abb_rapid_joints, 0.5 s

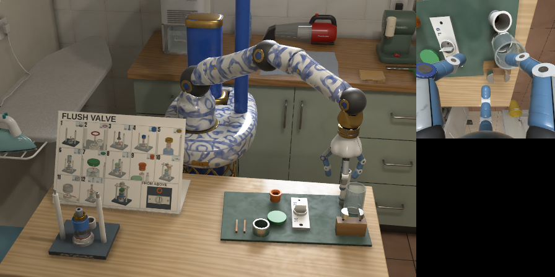R joints -62 55 -20 50 16 77 -12, 424 495 157, 0 -1 -100, 51 86 0, 69, tips 0 -43 146, 37 21 147, -37 22 146. Torso joints 577. Base. Camera 1836 308 1102, -85 -13 -51, -14 99 -1
MoveAbsJ [-62.1,54.5,-19.7,50.2,15.8,77.5,-12.3], vmax, fine, tool0;
g_MoveTo 69.2;
Set_thumb [0.0,-42.7,146.3];
Set_index [36.8,21.3,146.5];
Set_middle [-36.7,21.6,146.3];
Set_torso [577.1];
Set_base [0.0,0.0,0.0];

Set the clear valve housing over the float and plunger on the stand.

MoveAbsJ [-62.8,63.2,-19.3,35.9,17.4,82.0,-7.6], vmax, fine, tool0;
g_MoveTo 70.6;
Set_thumb [0.0,-42.9,146.4];
Set_index [36.6,21.4,146.6];
Set_middle [-37.7,21.9,146.3];
Set_base [0.1,0.0,0.0];
